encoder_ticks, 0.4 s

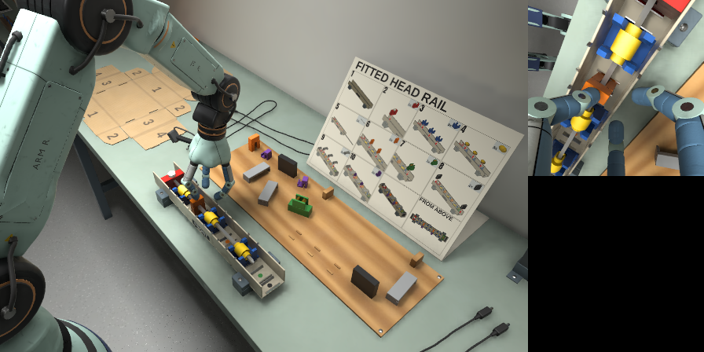R joints -6 29 103 4 51 16, 421 62 69, -21 5 -98, 95 -22 -21, 39, tips 0 -28 147, 24 14 147, -24 14 146. Torso joints 251. Base. Camera -44 -484 752, 57 46 -67, 61 -79 -2
1984,2382,3217,2095,2625,2226,39,0,-28,147,24,14,147,-24,14,146,251,0,0,2048

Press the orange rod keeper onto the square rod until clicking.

1966,2363,3198,2062,2587,2338,11,0,-12,142,6,3,140,-7,4,139,252,0,0,2048
